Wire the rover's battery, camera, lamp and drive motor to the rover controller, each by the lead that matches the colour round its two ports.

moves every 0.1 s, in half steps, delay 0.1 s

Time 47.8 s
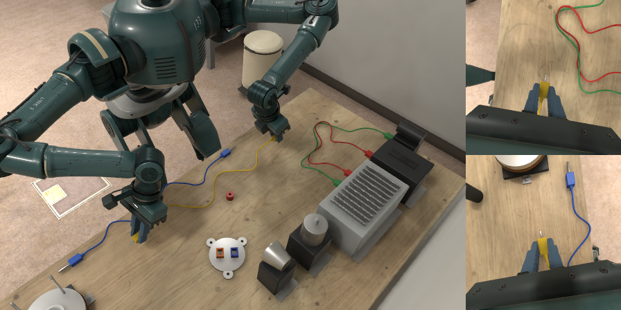C549 R449704362477593472422500562017e387642375 L541703447530593520556500417017e566626493

R567428492500448500500 L528436449500556500500
R578446493500446500500 L530446442500558500500
R590462491500446500500 L534460435500558500500
R597476490500448500500 L536474429500558500500
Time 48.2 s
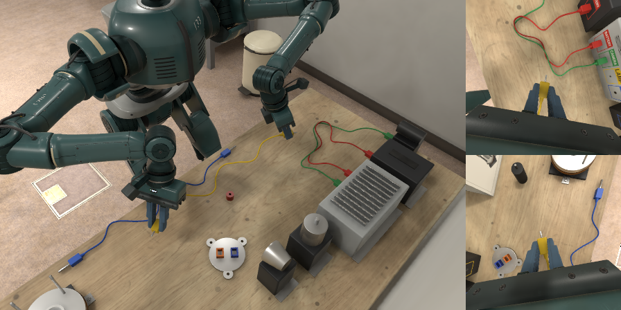C549 R464690360490593466404500528017e394637373 L547690436536593507518500402017e565620495

R603486490499448498500 L538490424500558500500
R607494491499446498500e565486491 L538502422500558500500
R610498492499446498500 L537516425499558498500
R610502492497446499500 L532528431497558499500
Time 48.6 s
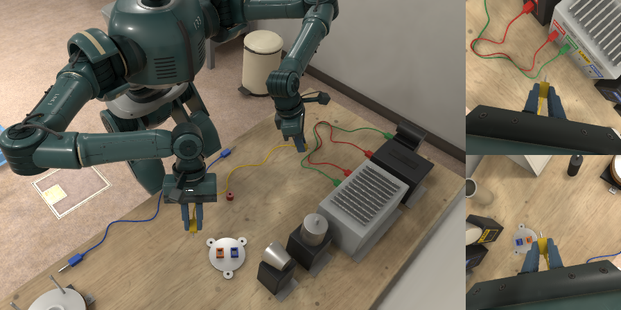C549 R486687358503594465400500490017e407634370 L555688420535593492477501403017e564621493

R607510491499446498500 L526548442498558501500
R602518493499446498500 L520562450500556500500
R589534493499448498500 L520570456500552500500
R574548494499450498500 L520570463500542500500e500538489
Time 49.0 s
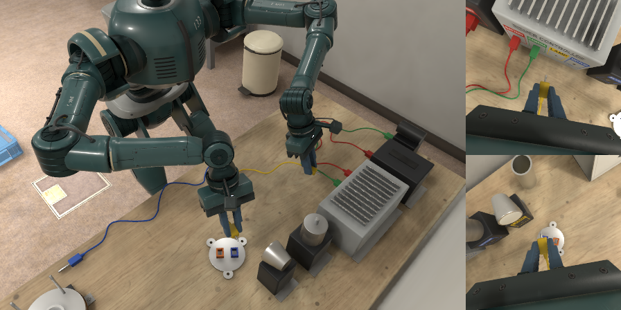C549 R509690357517594469412500453017e422634370 L560699408529593479440501420017e565628491

R554554495499458498500 L521552469498526501500
R533548498499470498500 L517528477
R515530499500484500500 L510510488
hold
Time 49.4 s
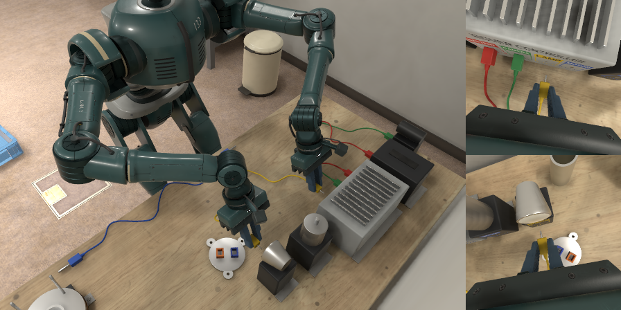C549 R519700356525594475428501431017e430640370 L564708402525593474428500431017e565635488

R500502500
hold
R500500500
L504500499
L509500497501500497500
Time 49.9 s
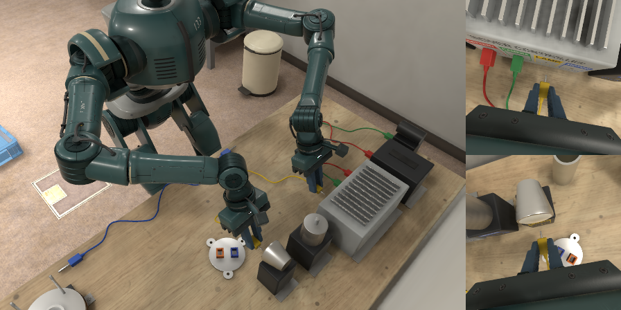C549 R519701356525594476429501430017e430641370 L564708402525593474428500431017e565635488

L511500496
L511502496
L509502495
L508500493
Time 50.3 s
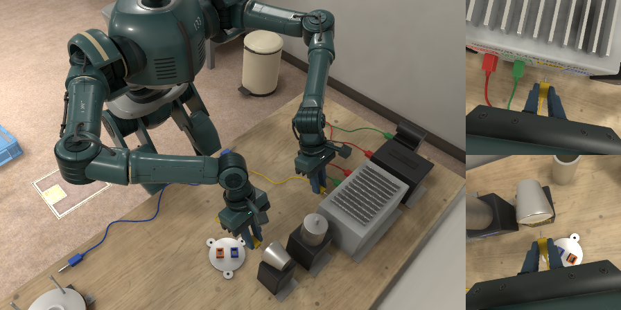C549 R519701356525594476429501430017e430641370 L567708401526593474428501431017e564636487

L510498492
L508500493499502498500
L508500493
L508500493
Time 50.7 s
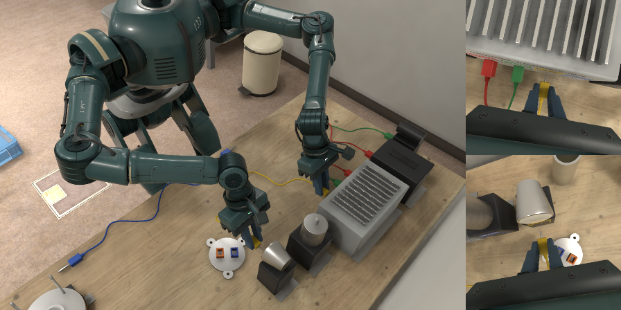C549 R519701356525594476429501430017e430641370 L568708400526593474427501432017e564636486

L510500492
L510500492
L509500490
L511500490
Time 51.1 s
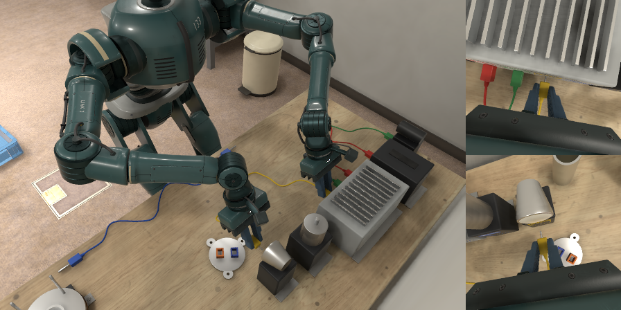C549 R519701356525594476428501430017e430641370 L570708398526593474427501432017e563637485

L511500490
L511502490
L513502489
L516502486
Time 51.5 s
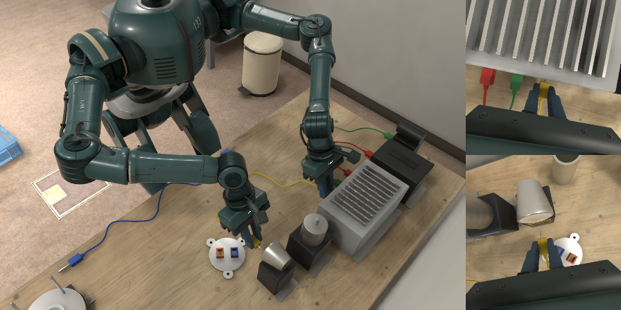C549 R519700357525594475429501430017e430641370 L571708397526593475427502431017e562638484

L517502483
L516502486
L519502482
L501504497500500500500
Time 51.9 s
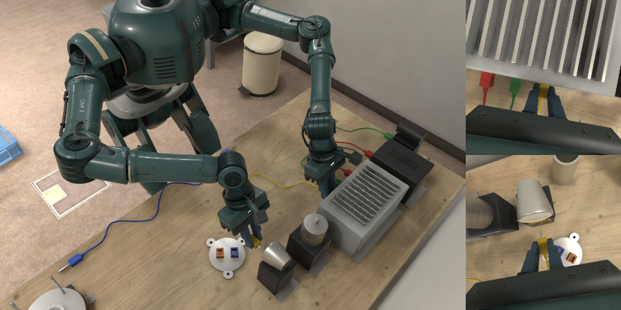C549 R519700357525594475429501430017e430641370 L572708396525594475427502431017e562638483

L504502499497500499500
hold
L503502497
hold
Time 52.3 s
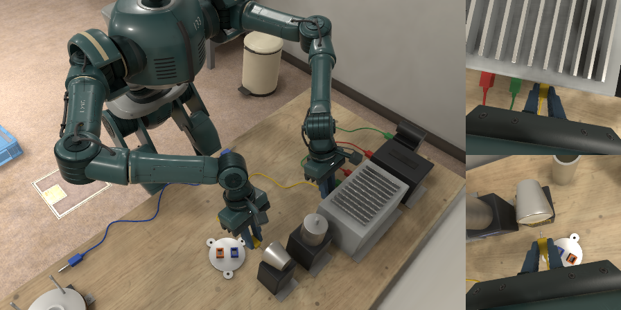C549 R519701356525594476428501430017e430641370 L572708396525593475427501431017e562638483

hold
L502502499497500499500
L499502503
hold
hold
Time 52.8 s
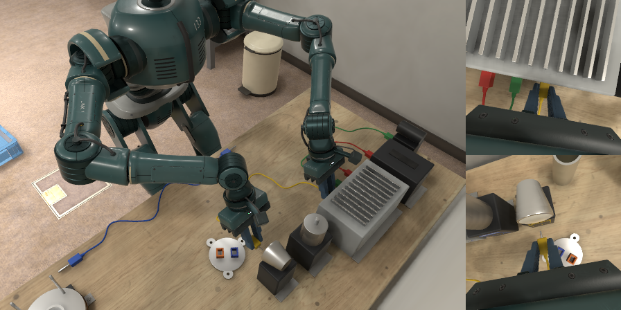C549 R519701356525594476428501430017e430641370 L572708396526593474427501431017e563638484

R501508497
R503518497
R502528495
R504530494499498503500
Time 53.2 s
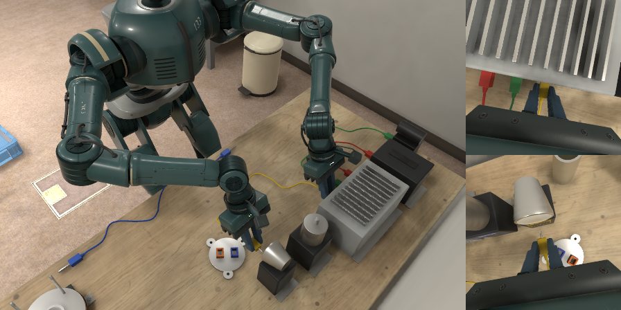C549 R519703356525594476429501430017e431642370 L572708396526593474427501431017e563638484

R502528495
R503522497
R501512497
hold
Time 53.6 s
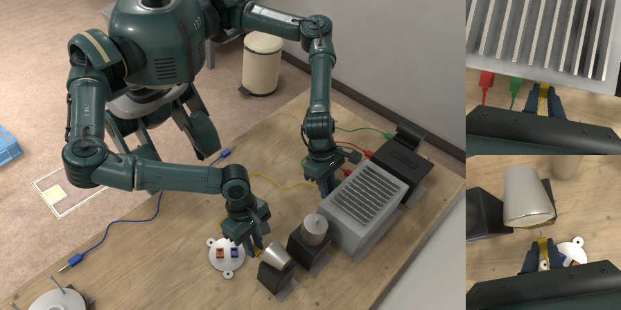C549 R520709355524594475429500429017e432644371 L572708396526593474427501431017e563638484

hold
L499500503502500499517
R502500499
R505498496
R507498495
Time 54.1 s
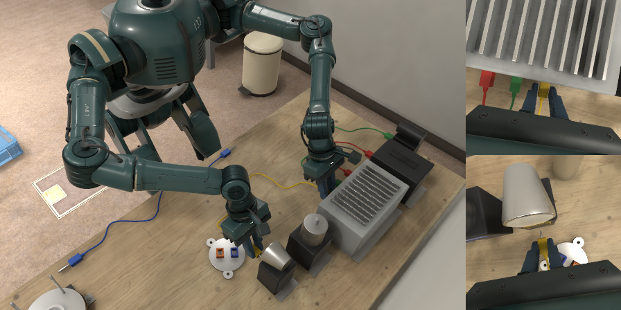C549 R520709355524594475429500429017e432645371 L572708397526593474427502431026e563638484

R505500496
R506500494
R507500491
R507500491
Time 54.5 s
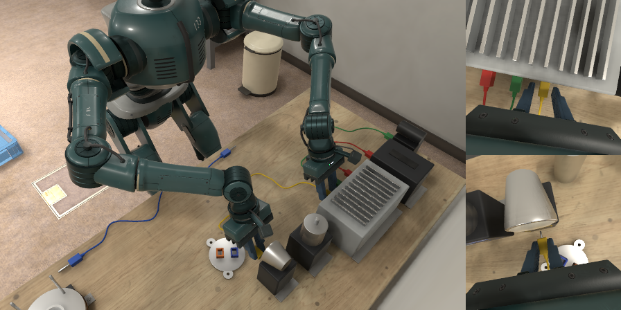C549 R521709353524594475429500429017e434645371 L572708397526593474427502431034e563638484

R508500493
R507500491
R509500490 L500502500
R510500488
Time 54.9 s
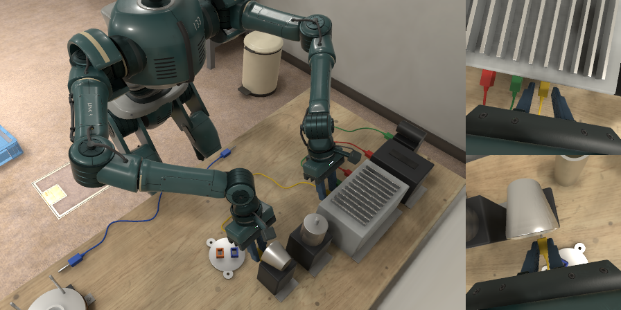C549 R523709352524594476429500429017e435645371 L571708397526593474427502431034e563638484

R510500488
R512502487
R515502484
R515502484
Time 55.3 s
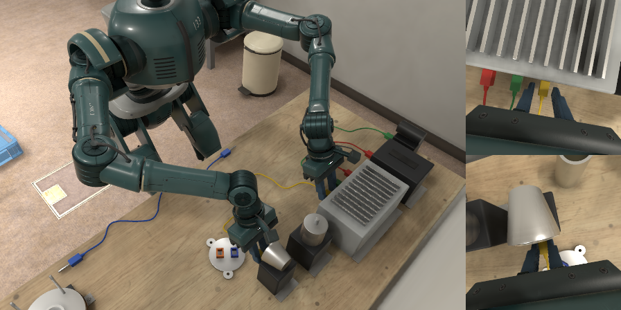C549 R524708351523594476429500429017e437645372 L571708397526593474427502431034e563638484

R515502484
R518502481
R501502497499500498500
hold
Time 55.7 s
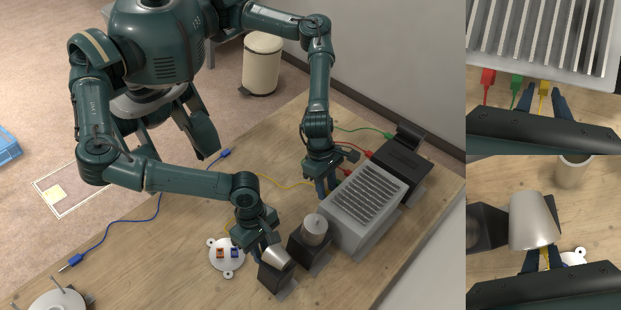C549 R524708351522595477429499430017e438645372 L571707397527593474427502431034e562638484

hold
hold
hold
hold
R502502499497500499500
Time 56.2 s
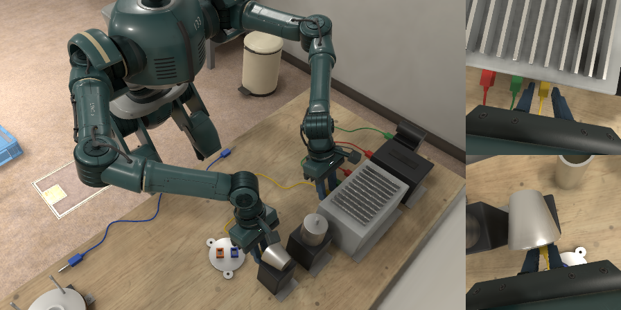C549 R524708351523594476429500429017e437645372 L571708397526593474427502431034e563638484

R499502503
hold
R499500503500500500500
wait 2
R499500503500500500517
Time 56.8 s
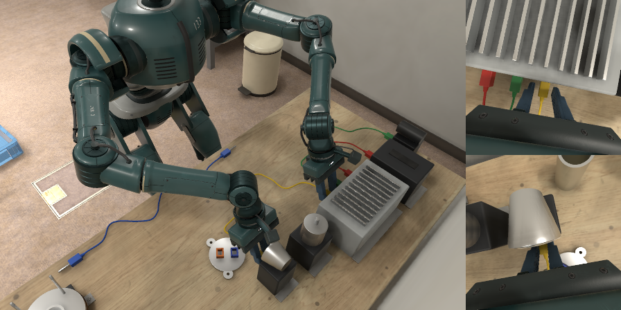C549 R524709351524594475429499430017e437645372 L572708397526593474427502431034e563638484

hold
hold
hold
hold
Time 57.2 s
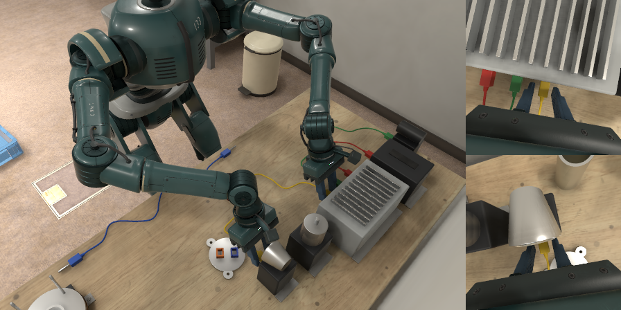C549 R524709351524594475429499430034e436645372 L571708397526593474427502431034e563638484

hold
R494482506 L494484506
R483462512500502500508 L486466514500498500508
R456444514500512500500 L468448524500488500500
R428440512502524499500 L448444534500476500500
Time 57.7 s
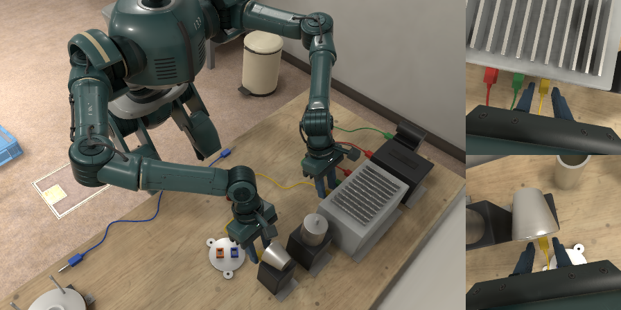C549 R523705352524594475429499430040e435643371 L570705398527593474428502431036e563635485

R400456505502538499500 L432456542500460500500
R381476501501548502500 L423474545501450502500
R372492498501552502500 L419490547501446502500
R366498495502554499500 L415494548501444502500
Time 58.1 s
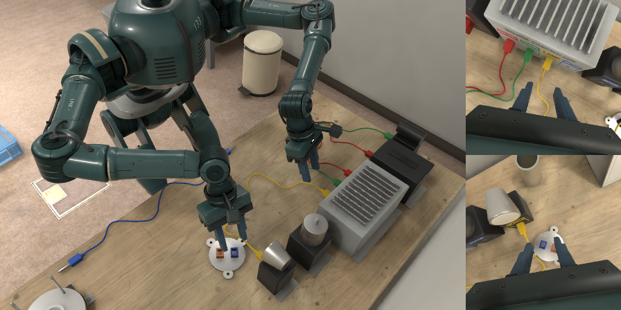C549 R503695354517594470413500450042e418638369 L557696406532593482448501415042e562627486

R364500496502554499500 L413498549500444500500
R365502498501554502500 L414500550500444500500
R368504499501554502500 L418502549499446503500e472486470
R368504499503554501500 L415500548499446503500
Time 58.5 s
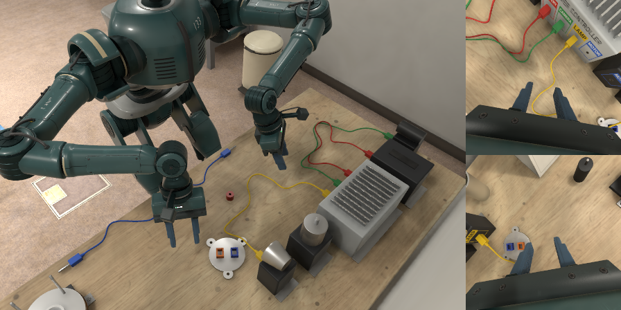C549 R475695353505594465401500486042e397639371 L539695417537593495486501401042e558624481

R365502498503554501500 L413500549501444502500
R366502500500554500500 L415502548501444502500
R367502502500554500500 L415504548501444502500
R368504501501554502500 L415508546501446502500
